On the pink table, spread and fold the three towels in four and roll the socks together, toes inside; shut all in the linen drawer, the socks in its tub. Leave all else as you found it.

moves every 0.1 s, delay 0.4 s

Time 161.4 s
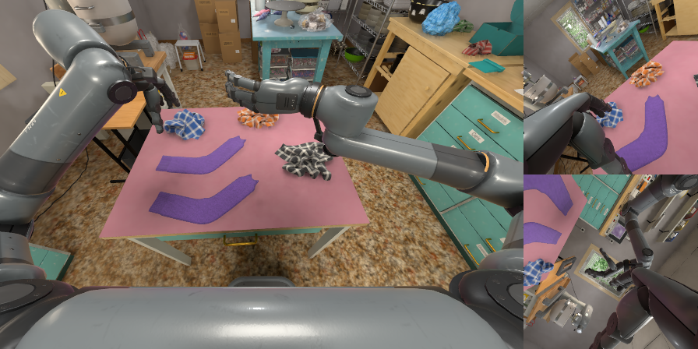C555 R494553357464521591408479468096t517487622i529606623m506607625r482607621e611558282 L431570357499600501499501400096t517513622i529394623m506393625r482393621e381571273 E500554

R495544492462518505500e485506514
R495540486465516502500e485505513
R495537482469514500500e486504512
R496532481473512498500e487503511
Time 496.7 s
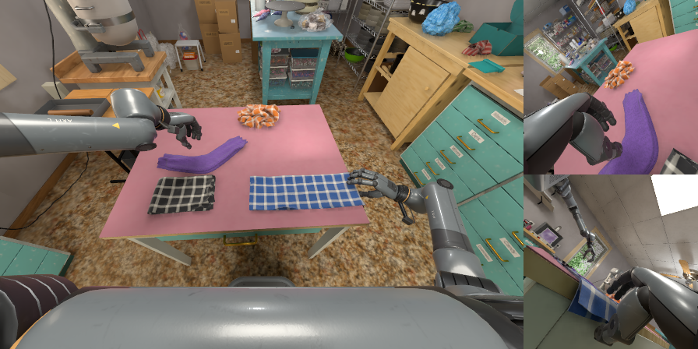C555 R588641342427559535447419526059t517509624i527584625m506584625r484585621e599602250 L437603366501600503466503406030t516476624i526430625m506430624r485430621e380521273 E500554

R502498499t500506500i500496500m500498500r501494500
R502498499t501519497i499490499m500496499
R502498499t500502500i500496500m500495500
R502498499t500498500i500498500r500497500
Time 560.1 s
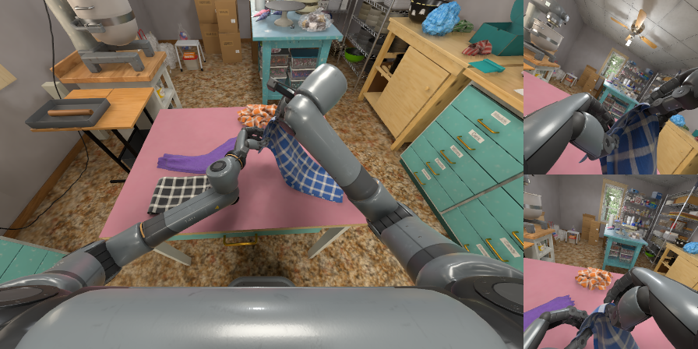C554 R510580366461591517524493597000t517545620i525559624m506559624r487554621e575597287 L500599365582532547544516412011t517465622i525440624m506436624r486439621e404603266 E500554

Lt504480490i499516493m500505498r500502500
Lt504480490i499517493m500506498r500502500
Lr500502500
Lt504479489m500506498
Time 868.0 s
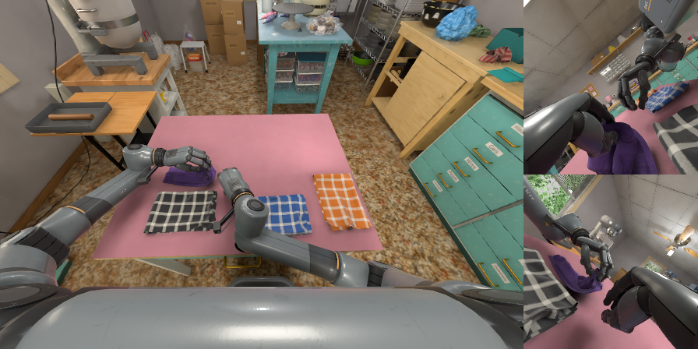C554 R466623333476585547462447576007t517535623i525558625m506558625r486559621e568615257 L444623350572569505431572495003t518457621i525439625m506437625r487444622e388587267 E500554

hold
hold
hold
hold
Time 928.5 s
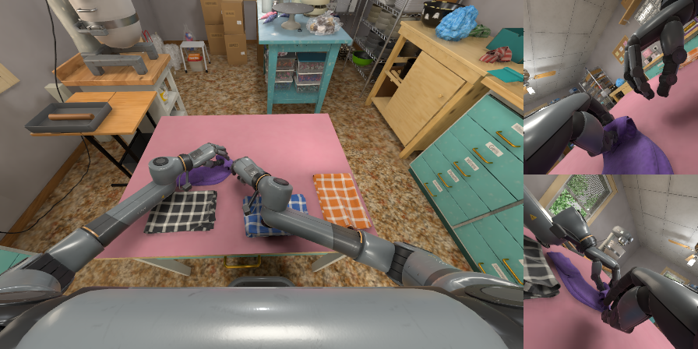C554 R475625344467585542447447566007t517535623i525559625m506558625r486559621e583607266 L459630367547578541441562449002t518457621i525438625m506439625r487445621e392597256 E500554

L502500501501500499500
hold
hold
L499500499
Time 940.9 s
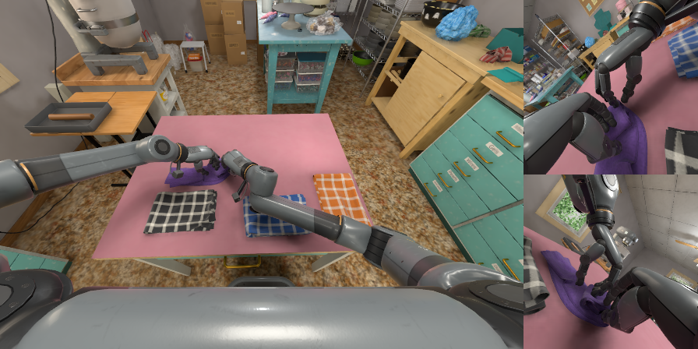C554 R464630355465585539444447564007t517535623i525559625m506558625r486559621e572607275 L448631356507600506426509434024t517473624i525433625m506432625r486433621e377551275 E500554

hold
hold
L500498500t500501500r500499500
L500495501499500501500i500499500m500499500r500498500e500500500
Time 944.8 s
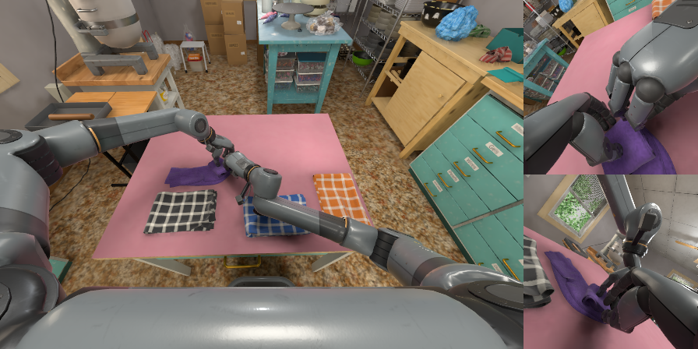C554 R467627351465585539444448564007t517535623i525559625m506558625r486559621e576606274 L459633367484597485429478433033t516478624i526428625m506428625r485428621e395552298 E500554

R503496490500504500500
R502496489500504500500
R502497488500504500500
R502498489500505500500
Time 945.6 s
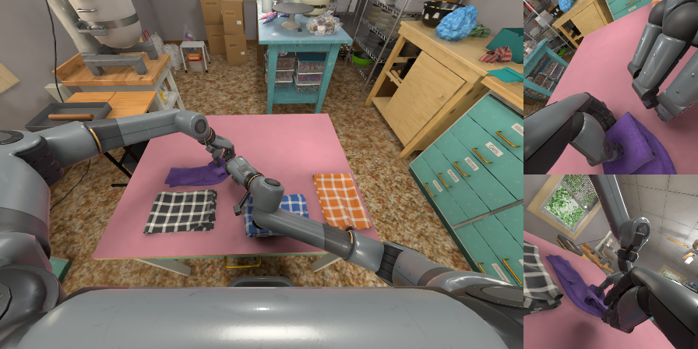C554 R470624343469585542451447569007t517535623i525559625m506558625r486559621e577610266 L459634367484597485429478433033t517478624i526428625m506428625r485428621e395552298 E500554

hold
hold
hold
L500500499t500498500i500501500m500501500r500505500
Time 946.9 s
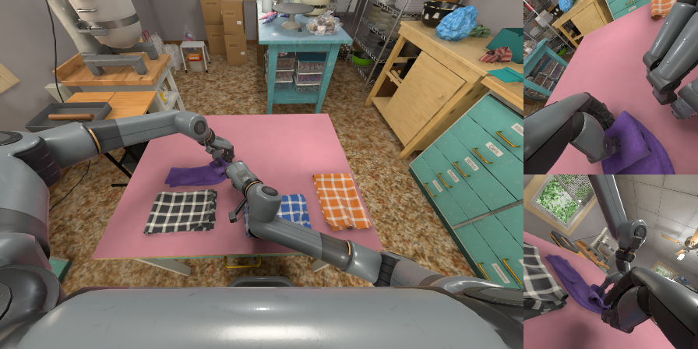C554 R471624339471585544454447572007t517535623i525559625m506558625r486559621e575612262 L458635367484597485429478433006t518460620i525439622m506436622r486435621e395552297 E500554

L498501498t503479490i499515495m500508498r500503500
Li499516495m500509498r500503500
L498502499t503478489i499516494r500503500
L498502499i499517494m500509497
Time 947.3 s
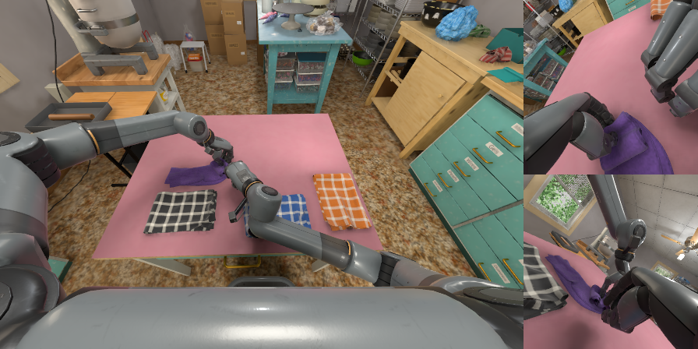C554 R471624339471585544454447572007t517535623i525559625m506558625r486559621e575612262 L458635366484598485429478433003t518458620i525439623m506438623r486439621e394552297 E500554

Lt503477489m500509497r500502500
R500499500 L499501499
Li499517493m500510496r500502500
R500500500 Lt504476488i499518493
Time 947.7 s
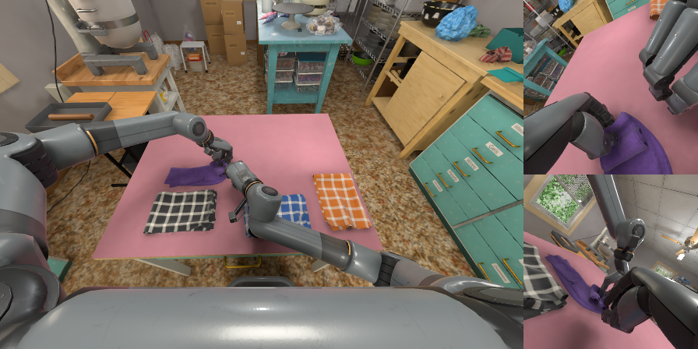C554 R471624339471585544454447572007t517535623i525559625m506558625r486559621e575612262 L457635366484598485429478433002t517458620i525440624m506439624r486442621e394552296 E500554

L499502499
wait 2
L498500499501500499500
L498498499503500497500
L497496498505500495500
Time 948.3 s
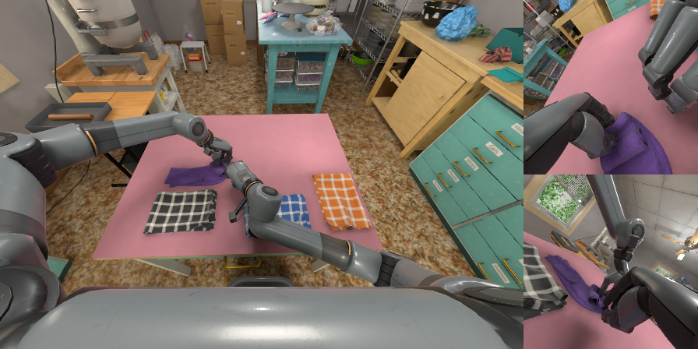C554 R471624339471585544454447572007t517535623i525559625m506558625r486559621e575612262 L457635366484598485429478433002t517458620i525440624m506439624r487444621e394552296 E500554

L497495497506501493500
L497494497507501492500
L496493497508501491500t504475488m500510496
L496493497509501490500
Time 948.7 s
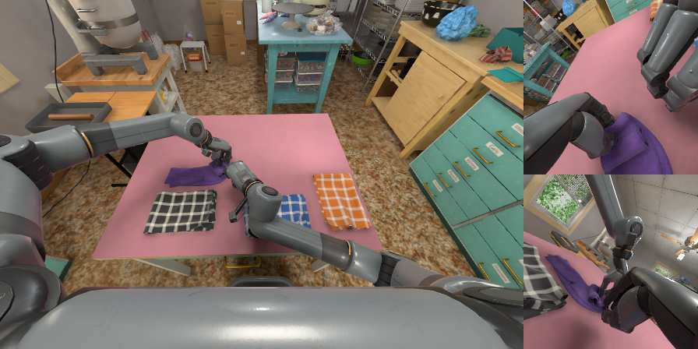C554 R471624339471585544454447572007t517535623i525559625m506558625r486559621e575612262 L457634365488599489428484432002t517458621i525440624m506439624r487444621e391552293 E500554

L496494497509501490500r500501500
L495494497508501490500i498519493m500511496
L495494496508502490500i498520492
L495495496508503491500t504475487r500501499
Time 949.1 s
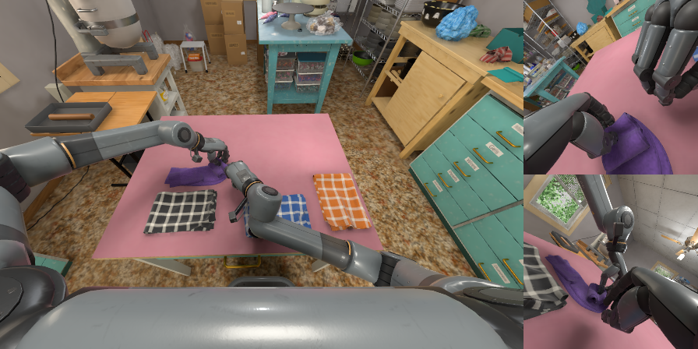C554 R471624339471585544454447572007t517535623i525559625m506558625r486559621e575612262 L456631364501600501426502433002t518458621i525440624m506439624r487444621e384554285 E500554

L495496496508503491500t504474487m500512495r500502499
L495496496508503490500
L495497496508504490500r500501500
L494498496507504490500
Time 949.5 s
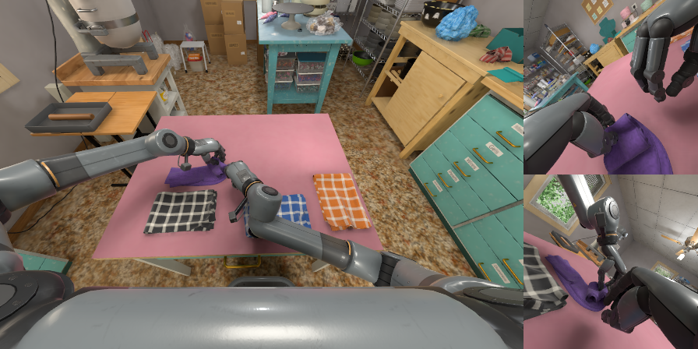C554 R471624339471585544454447572007t517535623i525559625m506558625r486559621e576612262 L454628363516598513426521436002t517458621i525440625m506439625r487445621e379559276 E500554

L493499495507504490500i498521492
L492500495507505490500
L491501495506506490500i498521491
L490501495506506490500t504473487m500512495r500501500
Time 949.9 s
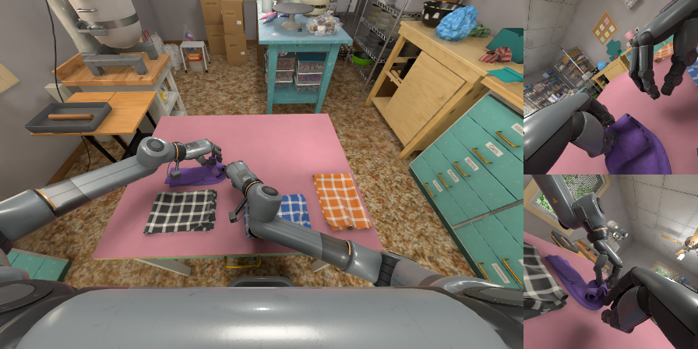C554 R471624339471585544454447572007t517535623i525559625m506558625r486559621e576612262 L451626362530592523427538444002t518458621i525440625m506440625r487446621e378571265 E500554

L489501495506506491500i498521491
L490501495505506492500
L492500496504505493500t504473486i498522491m500513494r500501500
L494500497503504495500
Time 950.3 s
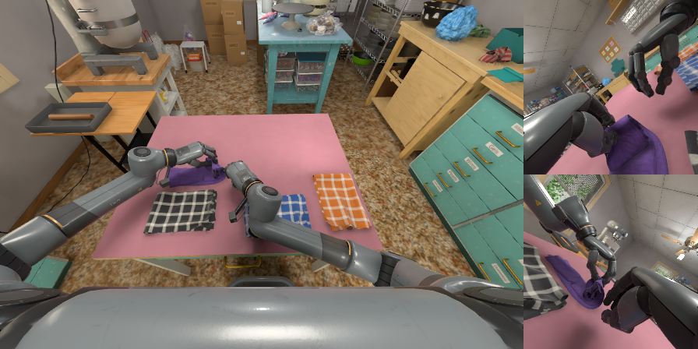C554 R471624339471585544454447572007t517535623i525559625m506558625r486559621e575612262 L448626360546584529429554454002t517458621i525440625m506440625r487447621e380582257 E500554

L495501498502503497500
hold
hold
hold
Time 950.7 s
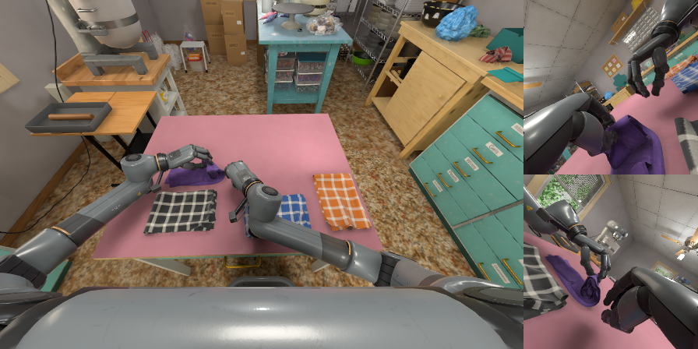C554 R471624339471585544454447572007t517535623i525559625m506558625r486559621e575612262 L444626358556577530432564464001t518458622i525439625m506440625r487447621e383587255 E500554

hold
hold
hold
hold
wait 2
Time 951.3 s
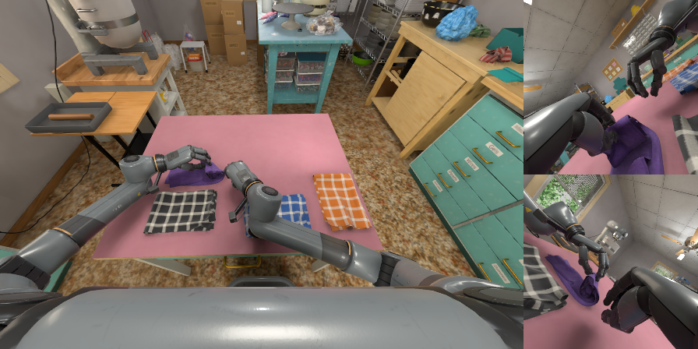C554 R471624339471585544454447572007t517535623i525559625m506558625r486559621e575612262 L443626358558576530432565465001t518458622i525439626m506440625r487448621e383587255 E500554

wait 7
L499500499500501499500
L497500498500502500500
L495501498500503500500
L493502498500503500500
L493502498500504501500
L492501497500505501500
L492502497499505501500
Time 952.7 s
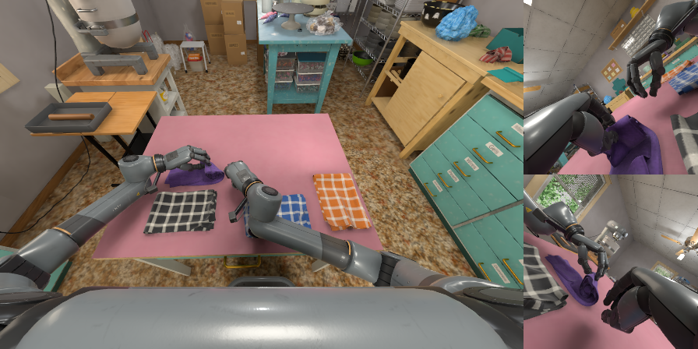C554 R471624339471585544454447572007t517535623i525559625m506558625r486559621e575612262 L442626357559576528432565467001t518458622i525439626m506440625r487448621e383587255 E500554

L492503498499504501500
L492503498500505501500
L492503498500505501500
L493503498499504502500
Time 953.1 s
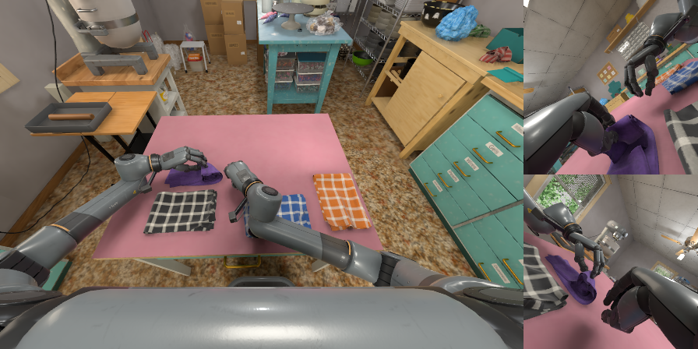C554 R471624339471585544454447572007t517535623i525559625m506558625r486559621e575612262 L439627356559577524429564471001t518458622i525440626m506440625r487448621e383586257 E500554

L495503499499504502500
L496503499
L497502499500502501500
hold
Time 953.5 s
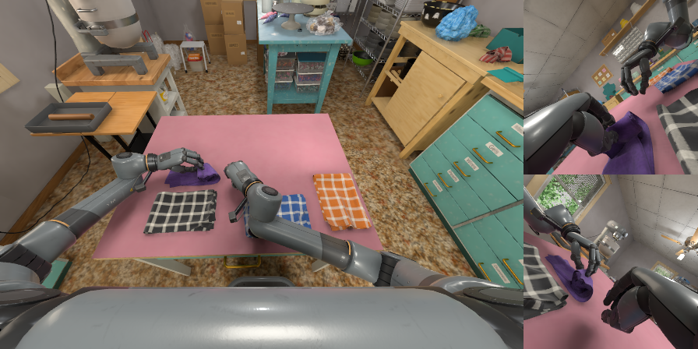C554 R471624339471585544454447572007t517535623i525559625m506558625r486559621e575612262 L436629355559578519426563475001t518458622i525440626m506440625r487448621e383585260 E500554

hold
hold
hold
hold
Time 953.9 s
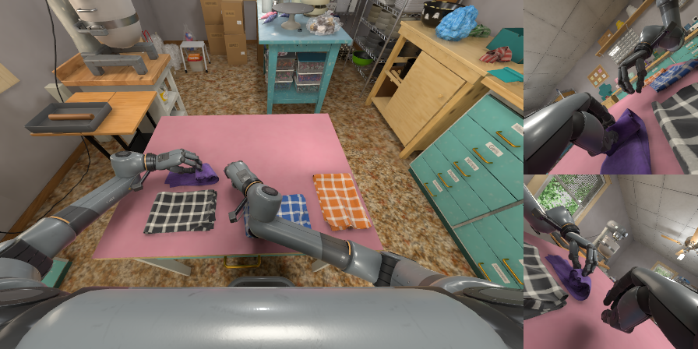C554 R471624339471585544454447572007t517535623i525559625m506558625r486559621e575612262 L434630355559579517424561478001t518458622i525440625m506440625r487448621e383584261 E500554

L499498500499500502500
L497496499498500505500t502478489i498519492m500511495r500499500
L497494499498500508500t500496498i500507497m500502498r499492500
L497492499497500510500t499506501i500502499m500501499r499493500
L498489499496499511500t499514501i501495499m500494499r499489500
L498487499496498513500t499509502i500498500m500498500r500497500
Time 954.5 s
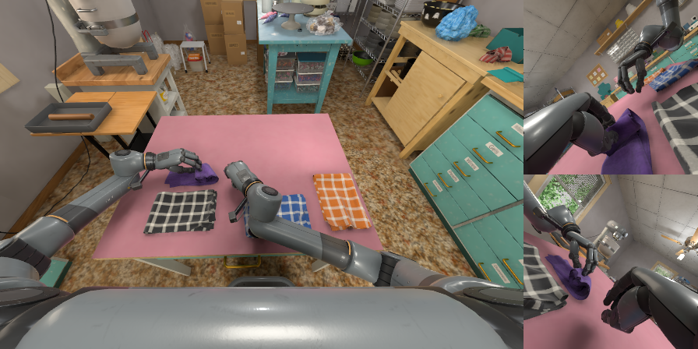C554 R471624339471585544454447572007t517535623i525559625m506558625r486559621e575612262 L433629354556581516422558477002t518458622i525440625m506440625r487447621e382582261 E500554

L499488500496498513500t500512501i501493500m500493500r499494500
L501490500496498513500t500504500i500497500m500498500r500497500
L504491501496498513500t500507500i501493500m500493500r499492500
L505493501495497513500t500501500i500498500m500498500r500497500
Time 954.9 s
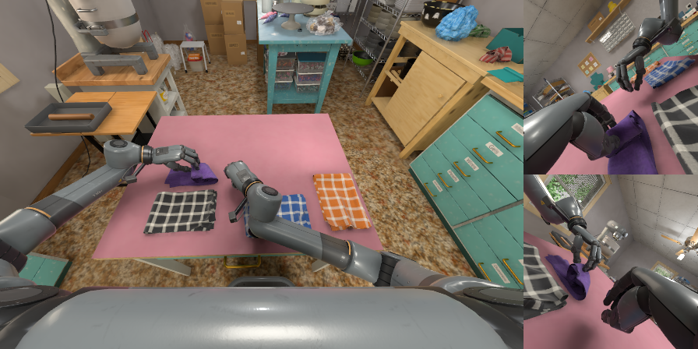C554 R471624339471585544454447572007t517535623i525559625m506558625r486559621e575612262 L432625354540591512414542473016t517469623i525437625m506436624r486437621e378573261 E500554

L507494501495497513500t500505500i501494500m500494500r499493500
L509494502495497513500t500501500i500498500m500498500r500498500
L510495502495498513500t500506500i501493500m500493500r499493500
L510496502495498512500t500502500i500498500m500498500r500499500
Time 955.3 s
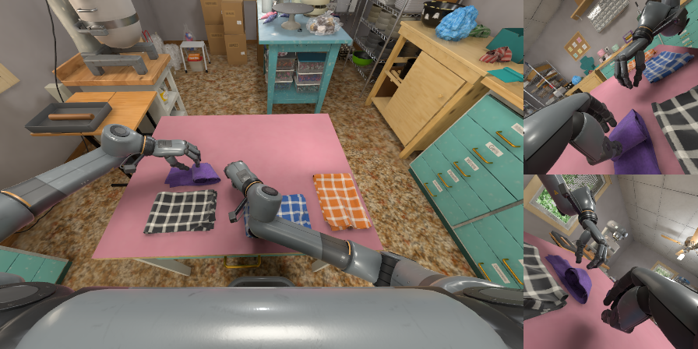C554 R471624339471585544454447572007t517535623i525559625m506558625r486559621e575612262 L433622354521598507408522467029t517476624i526431625m506431625r485431621e375564265 E500554

L511497502495497512500t500505500i500495500m500495500r500495500
L512499502495497513500t500502500i500499500m500499500r500499500
L513501502495498513500t500504500i500497500m500497500r500496500
L514502503495498512500t500502500r500498500
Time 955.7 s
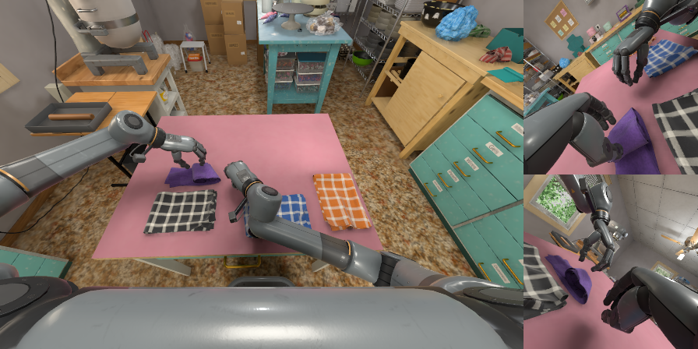C554 R471624339471585544454447572007t517535623i525559625m506558625r486559621e575612262 L436620354501600500407501462038t517480624i526426625m506425625r485425621e376557271 E500554

L513503503495497511500t500503500i500497500m500497500r500497500
L512503503496498509500
L509502502497499506500
L506501501498499504500
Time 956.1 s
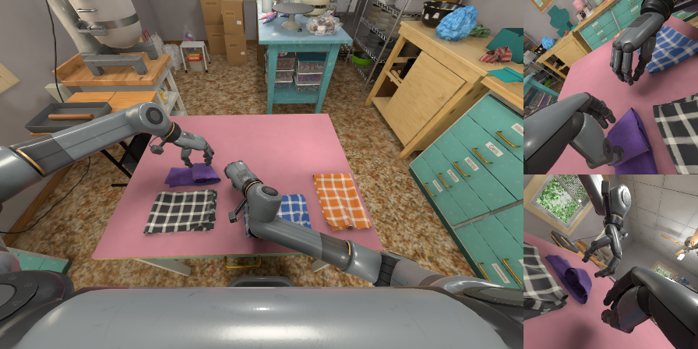C554 R471624339471585544454447572007t517535623i525559625m506558625r486559621e575612262 L441620355482598492411481459044t516484624i526423625m506423625r485422621e381554280 E500554

L503501500
L501500500500500501500
hold
hold
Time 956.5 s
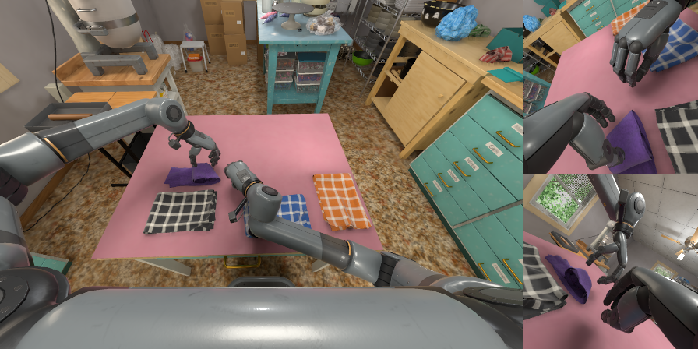C554 R471624339471585544454447572007t517535623i525559625m506558625r486559621e575612262 L445621356473595486415469458048t516485624i526421625m506421625r485421621e385554286 E500554

L501501499
L502503498t500501500i500499500m500499500r500499500
L503505498500500501500
L504506498t500502500i500498500m500499500r500498500
L504507498499500501500i500499500r500499500
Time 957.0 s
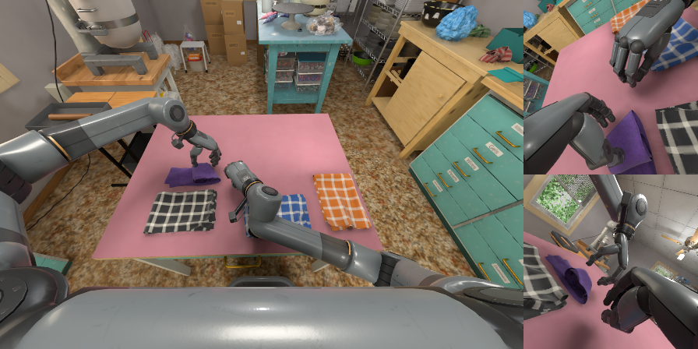C554 R471624339471585544454447572007t517535623i525559625m506558625r486559621e575612262 L445621356472595486415468458048t516485624i526421625m506421625r485421621e385554287 E500554

L503509497499500502500i500499500m500499500r500499500
L502510498499500502500
L502510499
L500510500499500501500
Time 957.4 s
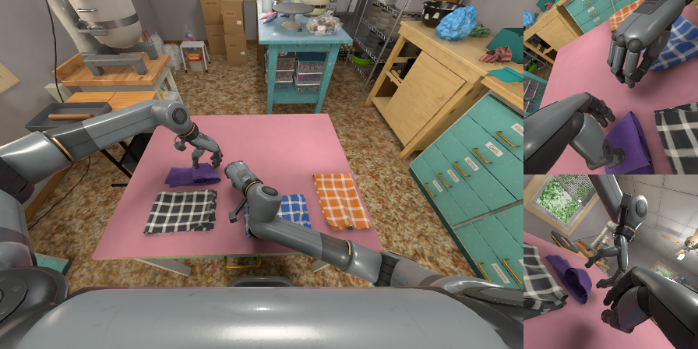C554 R471624339471585544454447572007t517535623i525559625m506558625r486559621e575612262 L446624355471595485415467458050t516487624i527420625m506420625r484419621e386555288 E500554

L500509500499500502500
L500508500
L500507500500500501500
L500506500
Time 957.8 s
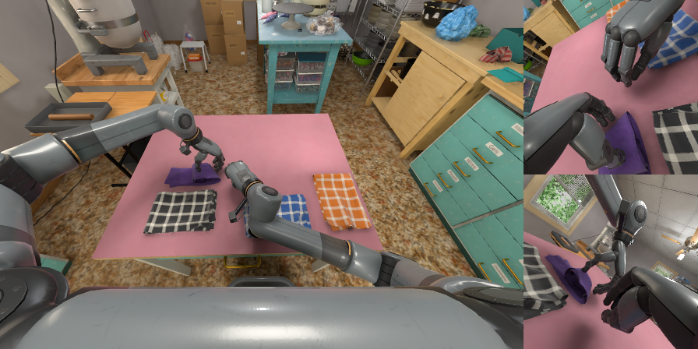C554 R471624339471585544454447572007t517535623i525559625m506558625r486559621e575612262 L447628354469594484416465458051t516487624i527419625m506419625r484419621e388556289 E500554

L500504500t501498500i500502500m500502500r500502500
L499503499501500499500t501493500i500503500r501506500
L498501499501500498500t501485498i499508499m500504499
L497500499501500498500t502475495i499514498m500508498r500505500
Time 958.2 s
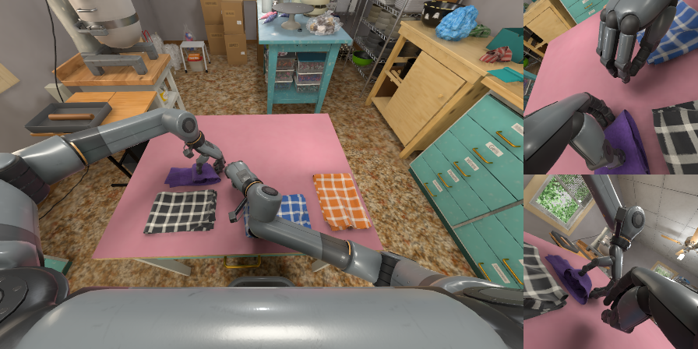C554 R471624339471585544454447572007t517535623i525559625m506558625r486559621e575612262 L447632354467593483417463459052t516487624i527419625m506419625r484419621e389558290 E500554

L498501498t503469491i499518496m500511498r500505500
L498502498500500499500t502479493i499514497m500510498r501506500
L498501499t500493498i499507499m500507499r501507500
L497501499t499502502i500503501m500503501r501507500
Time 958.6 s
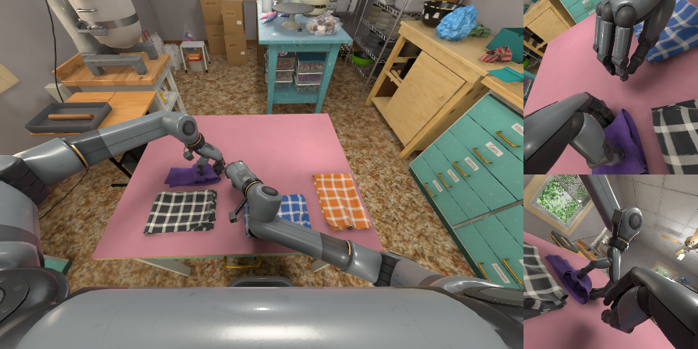C554 R471624339471585544454447572007t517535623i525559625m506558625r486559621e575612262 L446633354468593484416464458037t517477623i526425624m506422624r485424621e388558288 E500554

Lt499503502m500502501r501506500
L498501499499500502500t499504502i500501500r500505500
L498501499499500503500i500501500m500502500r500504500
L498500499498500504500t500504501i500500501r500501500
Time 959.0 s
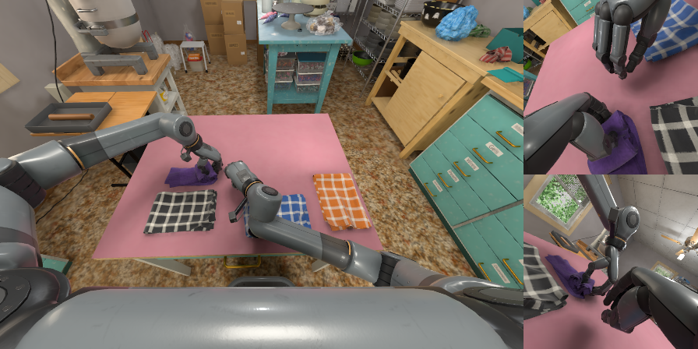C554 R471624339471585544454447572007t517535623i525559625m506558625r486559621e575612262 L445633354469594484416466458009t518459619i525436623m506433622r486432621e387558287 E500554

L498500499498500505500t499507502i500499501m500500501r500499500
L498500499t500503501r500501500
L498499499t500493499i500504499m500501500
Lt501485496i499508498m500504499
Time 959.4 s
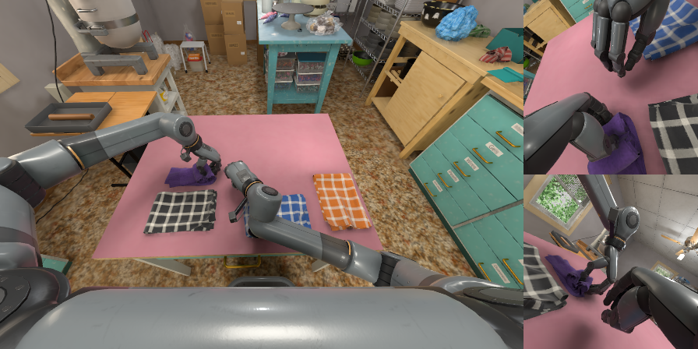C554 R471624339471585544454447572007t517535623i525559625m506558625r486559621e575612262 L444633353467593483417463459012t517464621i525437624m506435624r486437621e387558288 E500554

L499500499t501488497r500502500
Lt501489497i499507498m500504499r500503500
Lt502484494i499511496m500506498
Lt503480491i499513495m500507497
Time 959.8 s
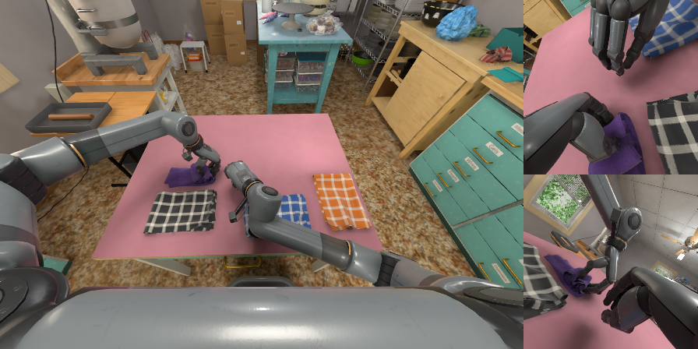C554 R471624339471585544454447572007t517535623i525559625m506558625r486559621e575612262 L443633353463591482419459459012t517464622i525438624m506435624r486438621e388557289 E500554

Lt503475488i499516494m500508497r500502499
Lt504474487i499517493m500508497
hold
Lm500509497r500502500
Lt504474487i499518493
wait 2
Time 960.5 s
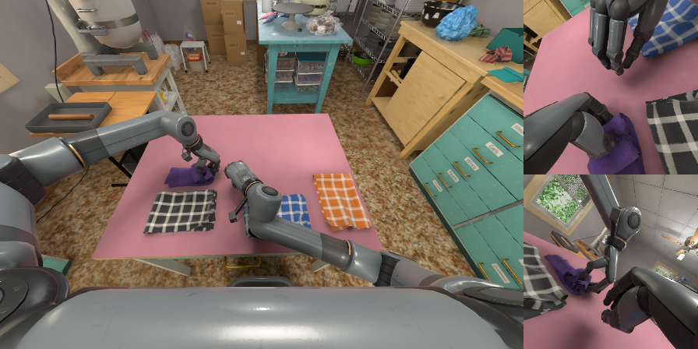C554 R471624339471585544454447572007t517535623i525559625m506558625r486559621e575612262 L443633353463591482418459459005t517460621i525439624m506438624r486441621e388557289 E500554

hold
L499499500501501498500
L498497499502501495500
L497495499503500493500
L496494499504500491500i498519493
L497494498505501489500
L496494498506502488500t504474487r500502500
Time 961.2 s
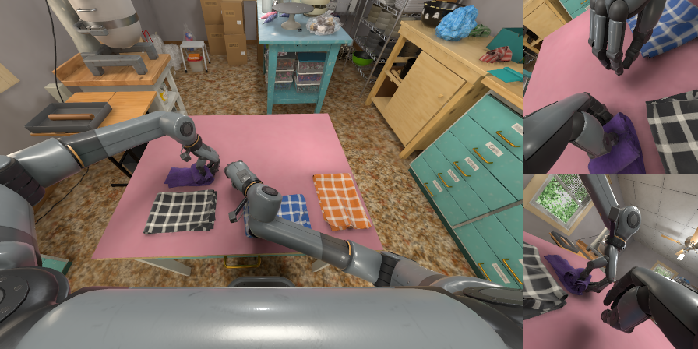C554 R471624339471585544454447572007t517535623i525559625m506558625r486559621e575612262 L443633353466593484417463459005t517460621i525438624m506438624r486442621e386557287 E500554

L495493498506502487500m500510496
L495494498506501487500
L495495498505501487500i498520492
L495495499505502487500t503474487
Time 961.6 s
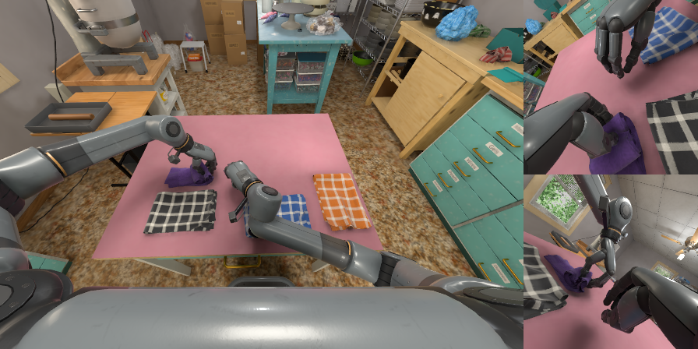C554 R471624339471585544454447572007t517535623i525559625m506558625r486559621e575612262 L442630352481598491411479458005t518459621i525438625m506438624r486442621e381557280 E500554

L494495499506503487500
L494496498506503488500
L494496498505503488500r500502499
L495497498505504487500
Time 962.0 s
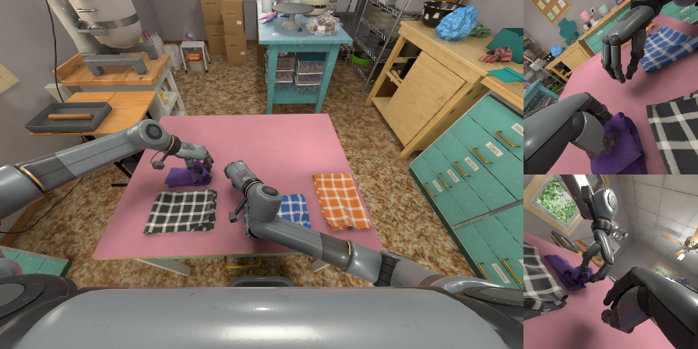C554 R471624339471585544454447572007t517535623i525559625m506558625r486559621e576612262 L441627352501600500408501460004t518459621i525438625m506438624r487442622e377560271 E500554

L495498499504504487500
L493498499504504488500
L493498498504505487500
L492500498503505487500
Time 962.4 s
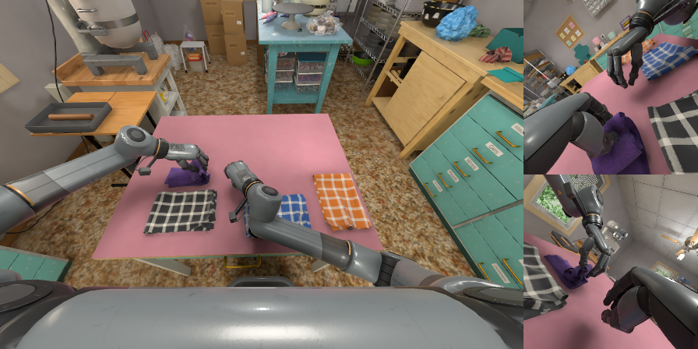C554 R471624339471585544454447572007t517535623i525559625m506558625r486559621e575612262 L439625351520598508409522466004t518458621i525437625m506438624r487443621e375565264 E500554

L492501499503505487500
L492501499503505487500
L491500499503505488500t503475487
L490500499502505488500
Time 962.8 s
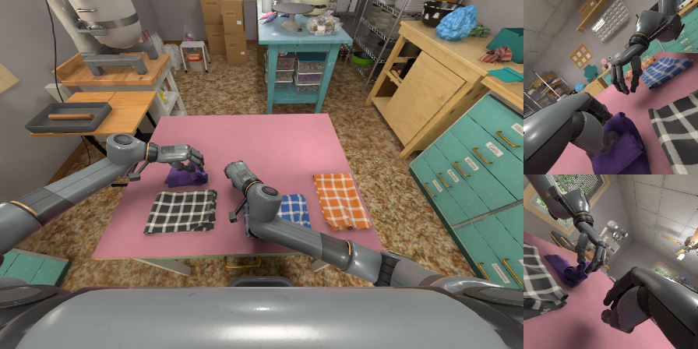C554 R471624339471585544454447572007t517535623i525559625m506558625r486559621e575612262 L436624351540591511413541474004t518458621i525437625m506438624r487443621e377572261 E500554

L491500499502505489500
L492501500502505491500
L494501500502504493500
L496500500501502495500i498522491
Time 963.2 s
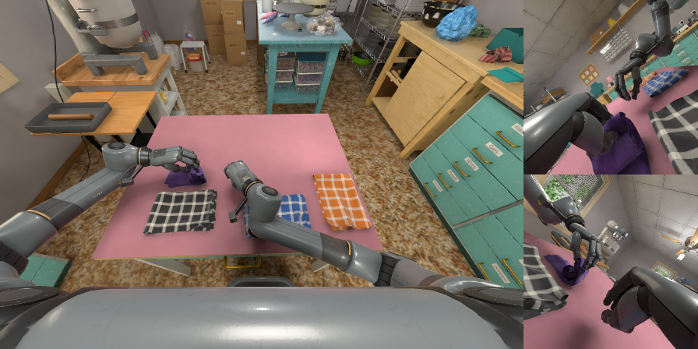C554 R471624339471585544454447572007t517535623i525559625m506558625r486559621e575612262 L432624351557581511421558483004t518458621i525437625m506438624r487443621e380579261 E500554

hold
hold
L500500499500501500500
L500500500
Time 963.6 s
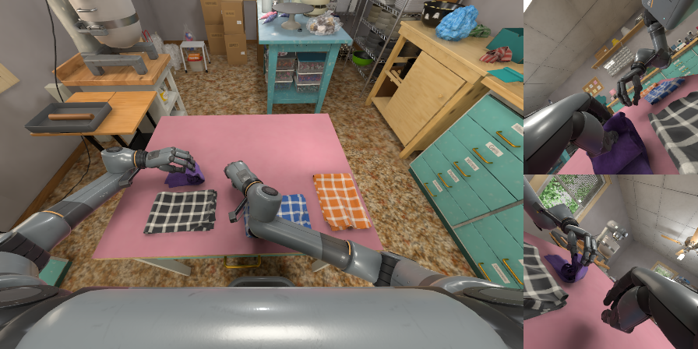C554 R471624339471585544454447572007t517535623i525559625m506558625r486559621e575612262 L430624350567574510427568488003t518457621i525437625m506438624r487443621e383582264 E500554

hold
hold
hold
hold
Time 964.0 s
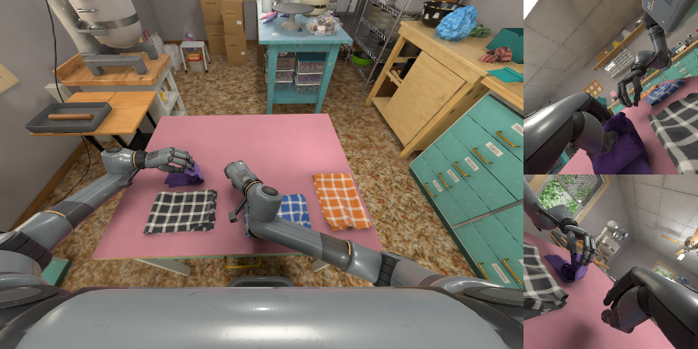C554 R471624339471585544454447572007t517535623i525559625m506558625r486559621e575612262 L429624350567573509427568489003t518457621i525437625m506438624r487443621e383582264 E500554

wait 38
L499500499
L497501499500502500500
L494501500500503500500
L493501500500504500500
L492502499500504501500
L491502499500504501500
L491503499500504501500
